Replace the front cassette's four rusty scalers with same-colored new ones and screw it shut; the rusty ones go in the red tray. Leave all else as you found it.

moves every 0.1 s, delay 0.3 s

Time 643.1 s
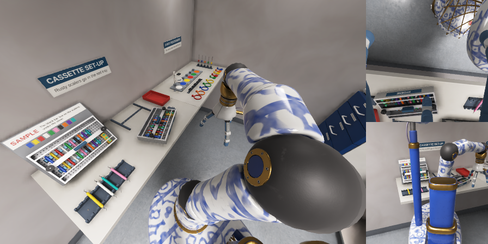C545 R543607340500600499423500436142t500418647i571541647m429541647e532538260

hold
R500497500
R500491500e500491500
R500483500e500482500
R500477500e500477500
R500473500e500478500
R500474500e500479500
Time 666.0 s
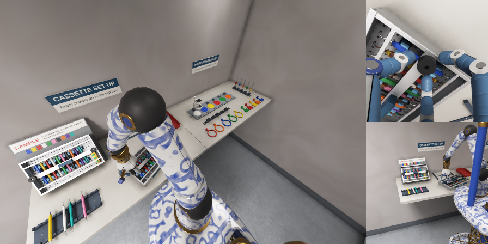C545 R433669317500600500414500551038t500473647i523514646m477513647e480544297

R500500500499557500500
R500500500499558500500
R500500500500558500500
R500500500500558501500
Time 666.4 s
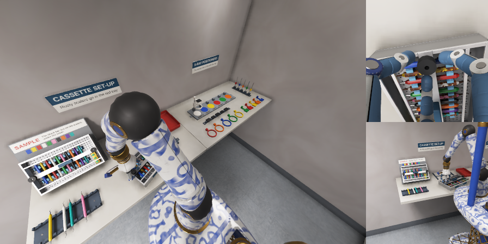C545 R433669317499600500481499598038t500473647i523514646m477513647e478543293

R500499500500558501500t500504500i499499501m503498500
R501499500500558500500t500506500i497498501m505497500
R501500500500558500500t500506500i496498500m505497500
R500500500500558501500t500506500i495497500m505497500e495501492
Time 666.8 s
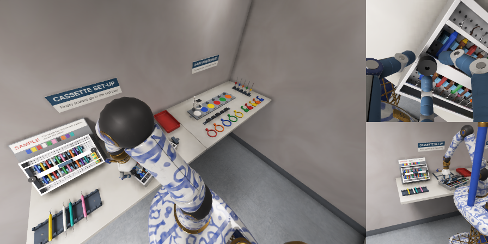C545 R433669317499600500561500579038t500473647i523514646m477513647e475544288

R500500500500554501500t500506500i495497500m505497500
R500500500500534500500t500501500i495497500m505497500
R500500500500513500500t500500499i495497499m501499499
Rt500509496i491495495m509494495
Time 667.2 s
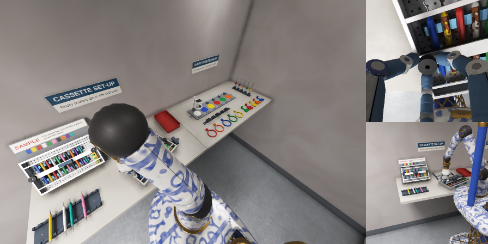C545 R433669317499600500600501507026t500480647i519511647m482510647e473544284

Rt500516493i483491490m516490490
hold
Rm516489491
R500500500500487500500
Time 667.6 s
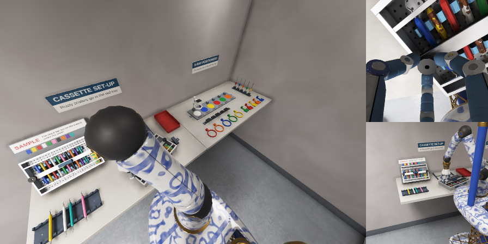C545 R433670317499600501599501487023t500481647i517509647m483510647e472544282

R500500500500465499500
R500499500500448499500i485491492
R501499499500442499500i484490491m518490490
R501500499500442500500t500516493i483488490m520489489
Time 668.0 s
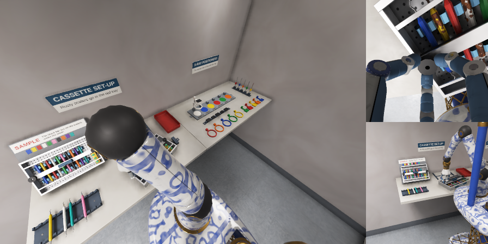C545 R433670317499600501600501500022t500482647i516510646m483509647e472544283

R501500499500442500500t500518491i481487488m522488487
R501499500500441500500i479487487m522487486
R501499500501441500500t500518491m522486486
R501500500501442500500
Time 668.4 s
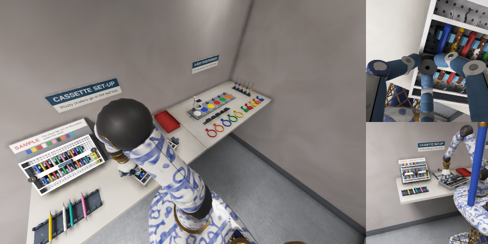C545 R433670317500600500568500573022t500482647i516510646m484510647e475544287

R501500500500442499500
R501499500500442499500
R501499500500442500500
R501500500501442500500
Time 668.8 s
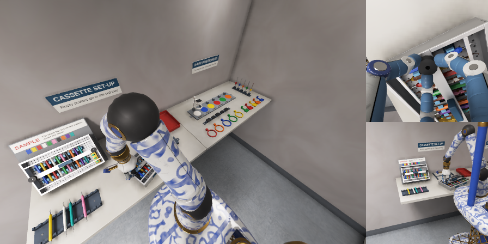C545 R433670317499600501490499599021t500483647i516510646m484510647e477543292

R500500500501441500500
R500499500500441499500
R500499500500442499500
R500500500500442500500i480485487
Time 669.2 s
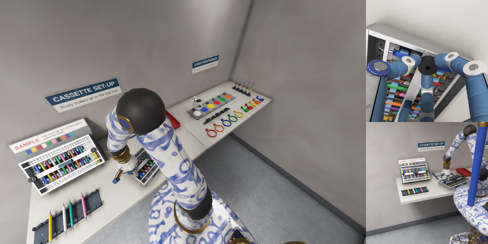C545 R433670317499600501419499558021t500483646i516510646m484510647e480543296

R500500500500442500500
R499500500501441500500
R499500500501442500500
R499499499500442500500
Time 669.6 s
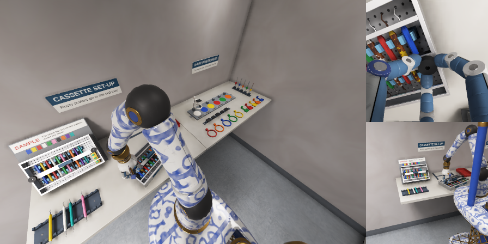C545 R433669318500600500402500478021t500483647i516510646m483509647e482544301

R499500499500442500500
R499500499500442500500
R500500499500441500500
R500500499500441500500
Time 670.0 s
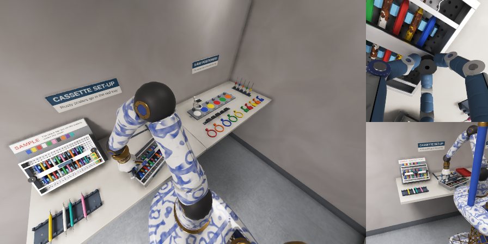C545 R433669318500600500452500412021t500482647i516509646m484509647e485545306

R500500499500442500500
R500500498500455500500t500510496i489493495m512493495
R500500499500478500500t500499500i499500500m500499500
R500500499500508500500i501500500m499500500
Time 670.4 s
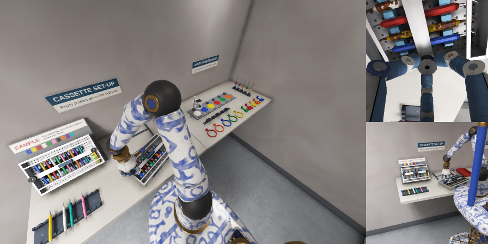C545 R433669318500600500534500406021t500482647i517509646m484509646e488547312

R500500499500536500500t500499500i501501500m499501500
R500500499500553500500t500499499i501501499m498501499
R501500499500558500500t500498499i501502499
R501500500499558500500t500493499i505504499m494503500
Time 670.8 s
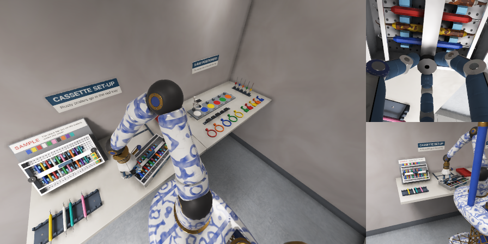C545 R433669318500600500549500413025t500480647i519509647m483510647e490548315

R500499500499558501500i504503500
R500499501500558500500t500496500
R500500500500558500500
R500500500500558500500t500501500
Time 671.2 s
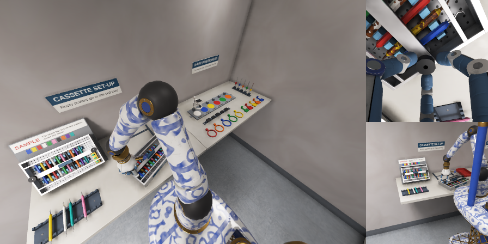C545 R433669317500600500469500405034t500474647i522512646m479512647e486546309

R500500500500558500500
R500499500499558500500
R500500501499558501500
R500500501500558501500
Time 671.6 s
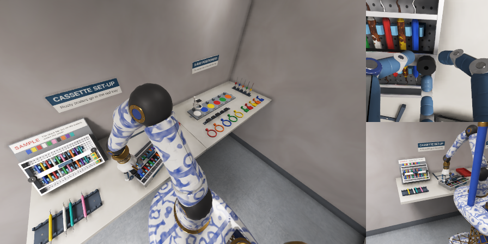C545 R433669317500600501408500460038t500473647i523513646m477513647e483544303

R500500500500558500500
R500499500500558500500
R500499500499558500500
R501500500499558500500
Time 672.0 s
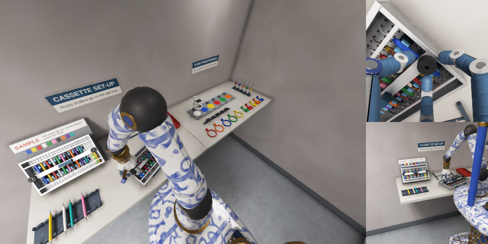C545 R433669317499600500409499542038t500473646i523513646m476513647e481544298

R500500500500558500500
R500500500500558500500
R500499500500558501500
R501500500500558501500
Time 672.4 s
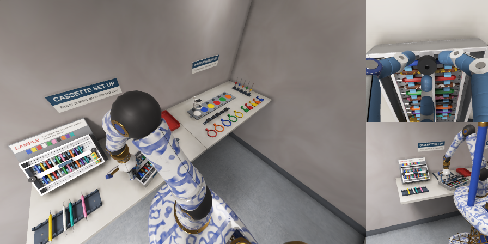C545 R433669317500600500471500596038t500473646i523513646m476513647e478543293

R500500500500557500500
R500500500500557500500t500505500i496498500m505497499
R500499500500558501500
R500499500500558501500t500505500m505498500e497501492
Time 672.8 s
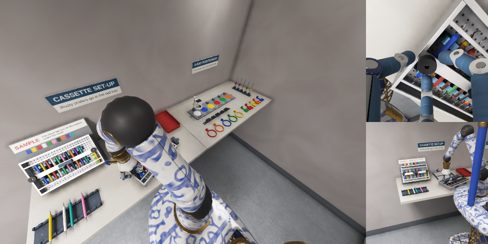C545 R433669317500600500552500585038t500473646i523513646m476513647e476543289

R500500500500558500500t500505500i496498500m504498500
R500500501500546500500t500505500m504498500
R500500500500523500500t500501500i496498500m504497500
Rt500501499i499499499m501499499
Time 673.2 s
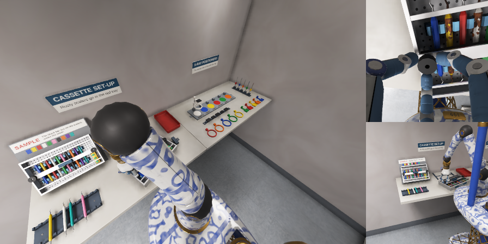C545 R433669317499600500598500518028t500478646i519511646m481511646e474544285

Rt500508496i491495495m509494495
R500500500500500500500t500515493i484492491m517490490
R500500500500488500500t500518491i479489488m521487487
R500499500500465500500t500514493i483491491m517489490
R501499500500448500500t500511495i486492493m514491492
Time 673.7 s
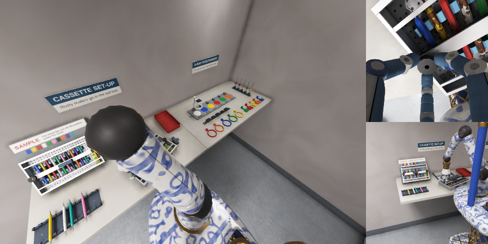C545 R433669317500600500599500487024t500480646i517509646m483510647e472544283

R501499500500442500500t500512495m516491492
R501499500501441500500t500514493i484490491m518490490
R501499500501442500500t500516493i482489490m520489489
R501499500500442499500t500517492i481489489m521489488
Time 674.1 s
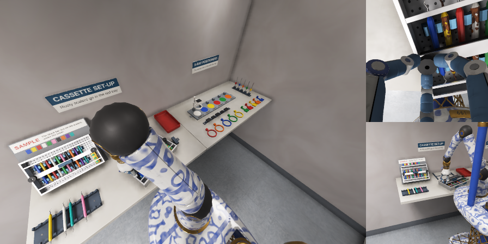C545 R433669317500600500596500529022t500482646i516510645m483509646e474544285

R500499500500442499500
R500500500500441499500
R501499500500442500500
R501499500500442500500
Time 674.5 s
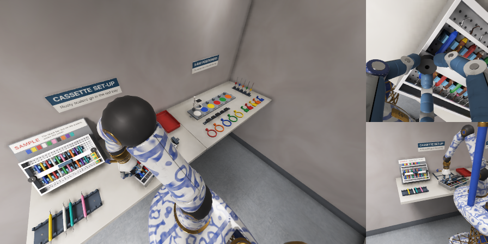C545 R433669317500600501541500591022t500482646i517509646m484509646e477543289

R500500500501442500500
R500500500501441500500
R500499500500442499500
R500499501500442499500
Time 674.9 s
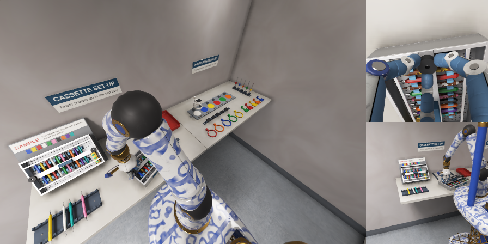C545 R433669317499600500459500591021t500482646i516510646m484510646e479543294

R500500500500442500500
R500500500500442500500
R499499500501442500500
R499499499501441500500
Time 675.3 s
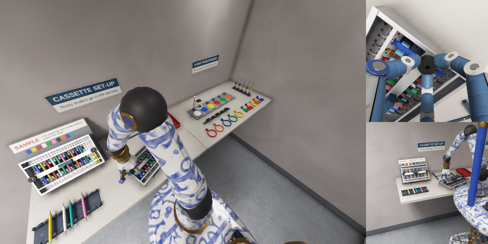C545 R433669318500600500405500530021t500482646i516510646m484510646e481543298

R500500499500441500500
R499500499500442500500
R499499499500442500500
R500500499501442500500
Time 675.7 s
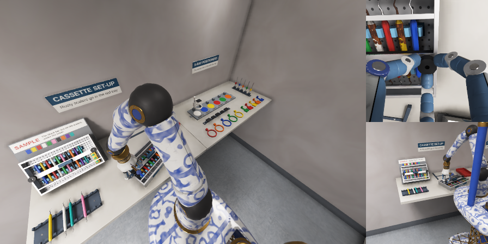C545 R433669318499600501414500448021t500482646i516510645m484509646e484544303

R500500499501441500500
R500500499500442500500
R500500499500442499500
R500500498500455500500t500508496i490494495m511494494
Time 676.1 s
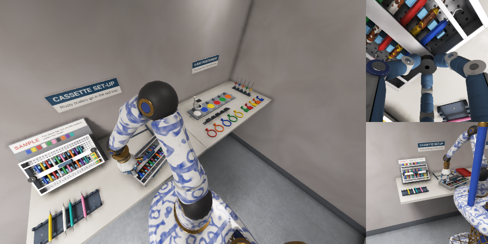C545 R433669318499600500482500402021t500482646i516509645m484509646e487546308

R500500498500478500500t500499500i499500500m500499500
R500500499500508500500i500501500m499500500
R500500499500536500500t500499500i501501500m499501500
R500500499499553500500t500499500i501501500m498501500
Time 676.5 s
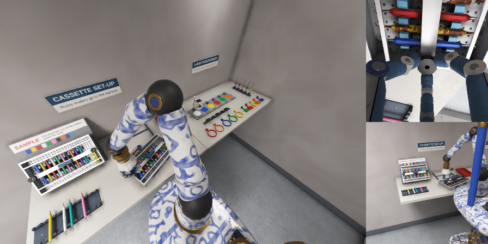C545 R433669318500600501556501417022t500481646i516509646m484509646e490548315

R500500500499558500500t500498500i501502500m497501500
R500500500500558500500t500495499i505503500m495503500
R500500500500558500500t500495499i504503500
R501499500500558500500t500496500
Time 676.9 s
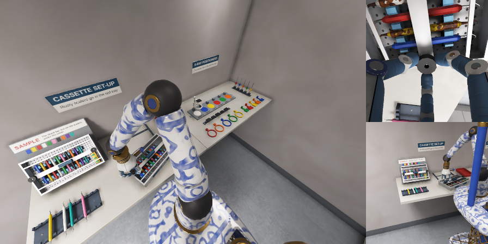C545 R433669317500600500521500402027t500478647i519510646m482510646e488547312

R500499501500558501500
R500500500500558501500
R500500500499558500500
R500500500499558500500
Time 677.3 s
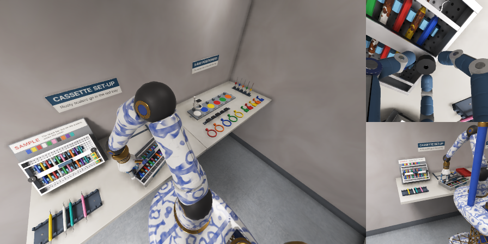C545 R433669317500600500441500419037t500473646i522513646m478513646e485545305

R500500501499558500500
R500500500500558500500
R500500500500558500500
R500500500500558501500
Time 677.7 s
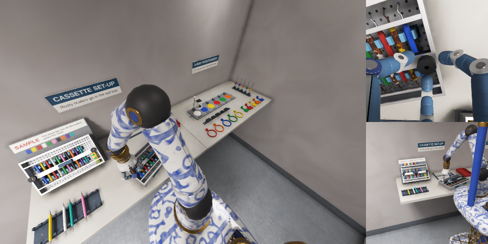C545 R433669317500600500400500490038t500473646i523514646m477513646e482544300

R500499500500558501500
R501499500499558500500
R500500500499558500500
R500500500500558500500
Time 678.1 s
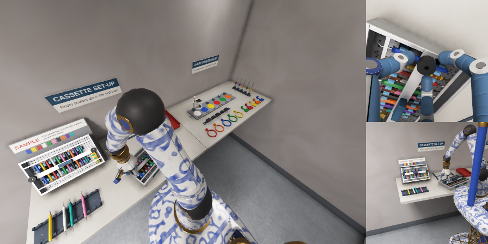C545 R433669317499600500427499568038t500473646i523514646m477513646e480543295

R500500500500558500500
R501500500500558501500
R500500501500558501500
R500500500500558501500t500505500i497498500m504498500
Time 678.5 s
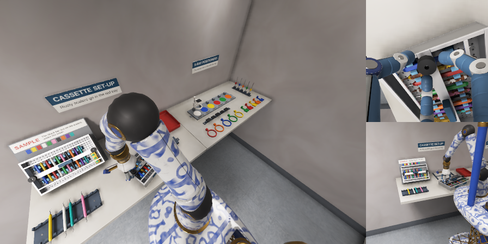C545 R433669317500600500502500600038t500473646i523514646m477513646e477543291

R500500500500557500500
R500500500499557500500t500505500m504498500
R500499500500558501500t500505500i497498500m504498500
R500500500500546501500t500505500i497498500m504498500e497501494
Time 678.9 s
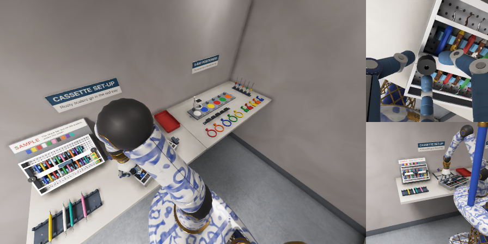C545 R433669318499600500576500564036t500474647i522513646m478513646e475543286

R500500500500523500500t500505500i497498500m500499500
Rt500499500i496498500m499500500
Rt500506497i493496497m508495496
Rt500513494i486492493m517489491
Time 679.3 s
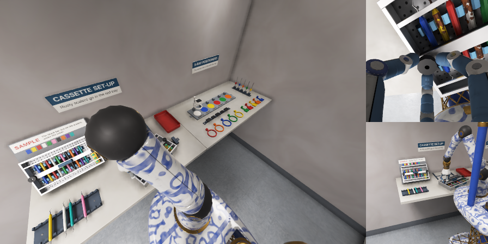C545 R433669317499600500600501492026t500480647i519511646m482511647e473544283

Rt500513494
R500500500500496500500
R500499500500477500500i487493493
R500499500500455500500t500512494m516490491
R501500500500444500500t500513494i485491492m517490491
